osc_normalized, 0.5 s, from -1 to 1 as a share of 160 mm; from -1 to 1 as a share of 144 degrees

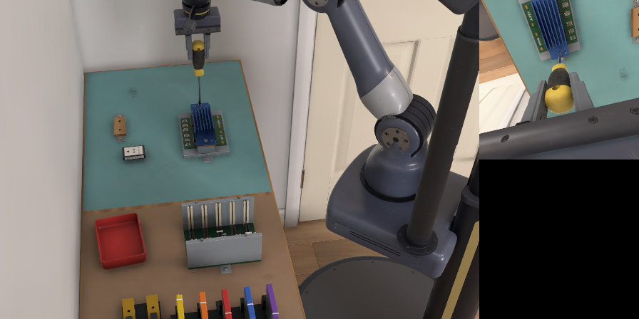R 615 17 214, 1 1 -100, 76 65 1, 31. Base. Camera -256 1214 1245, 38 -61 -69, -85 -53 0

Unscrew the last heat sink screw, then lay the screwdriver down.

[0.001, -0.019, -0.001, 0.001, 0.000, 0.415, 1.00, 0.000, 0.000, 0.000]
